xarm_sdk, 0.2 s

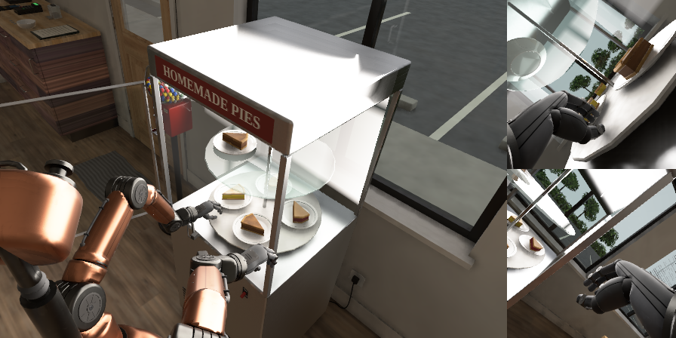R 434 -69 298, 46 -6 -89, 88 -10 46, 16, tips 13 25 105, 18 53 105, 4 54 105, -11 54 102. L 636 356 18, 62 -5 -78, -78 9 -62, 13, tips 13 -28 104, 18 -54 105, 4 -54 105, -11 -54 102. Camera -24 -434 1077, 58 53 -62, 71 -70 6
right.set_servo_cartesian([434.0, -69.4, 298.2, 152.6, 0.5, 83.5])
right.set_gripper_position(170)
right.move_thumb(13.0, 24.8, 104.7)
right.move_index(17.7, 53.3, 105.1)
right.move_middle(3.5, 53.7, 105.4)
right.move_ring(-10.9, 54.3, 101.9)
left.set_servo_cartesian([635.5, 356.2, 18.0, -141.4, 0.9, -95.9])
left.set_gripper_position(138)
left.move_thumb(12.5, -27.9, 103.9)
left.move_index(17.8, -53.5, 105.2)
left.move_middle(3.7, -53.6, 105.4)
left.move_ring(-10.6, -54.3, 102.3)

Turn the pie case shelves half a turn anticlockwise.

right.set_servo_cartesian([435.1, -69.0, 297.8, 152.6, 0.5, 83.5])
right.set_gripper_position(173)
right.move_middle(3.6, 53.8, 105.5)
left.set_servo_cartesian([625.1, 322.4, 10.6, -142.0, 0.9, -95.6])
left.set_gripper_position(328)
left.move_thumb(15.2, -10.4, 105.9)
left.move_index(17.8, -53.0, 105.0)
left.move_middle(3.7, -53.7, 105.5)
left.move_ring(-10.5, -53.8, 102.3)
